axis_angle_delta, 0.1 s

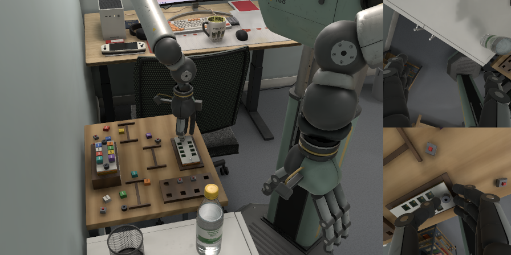R 301 -240 857, 0 -1 -100, -78 -62 0, 21, tips 0 -20 145, 23 18 147, 0 18 147, -23 18 147. L 484 308 1095, 0 0 -100, 0 -100 0, 126, tips 0 76 145, 23 -74 147, 0 -74 147, -23 -74 147. Camera 935 525 1629, -53 -60 -60, -76 65 1

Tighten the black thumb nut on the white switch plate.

right position: 0.1 0.0 0.0; rotation: 0.00 0.00 1.00 28.5; gripper: 2.2; thumb: 0.0 0.0 0.0; index: 0.0 -0.1 0.0; middle: 0.0 0.0 0.0; ring: 0.0 -0.1 0.0
left position: 0.0 0.0 0.0; rotation: -0.70 -0.10 0.71 0.1
